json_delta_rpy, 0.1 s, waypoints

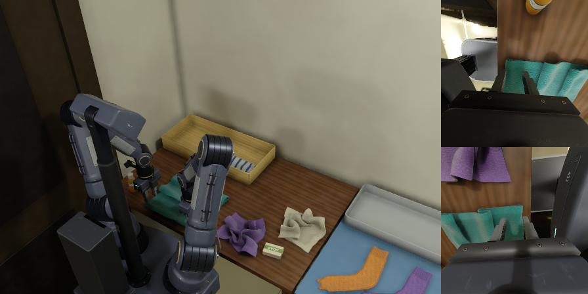R 289 -1 53, 0 0 -100, -100 0 0, 36. L 292 230 53, 0 0 -100, 100 0 0, 36. Base. Camera -607 -828 1376, 62 47 -63, 57 -82 -5

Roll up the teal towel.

{"right": {"position": {"x": -6.6, "y": -2.1, "z": -22.7}, "rotation": {"roll": -0.3, "pitch": -6.2, "yaw": 0.0}}, "left": {"position": {"x": -9.3, "y": 2.6, "z": -23.1}, "rotation": {"roll": 0.5, "pitch": -6.4, "yaw": -0.5}}, "base": {"forward": -0.4, "left": 0.0, "turn_left": 0.0}}
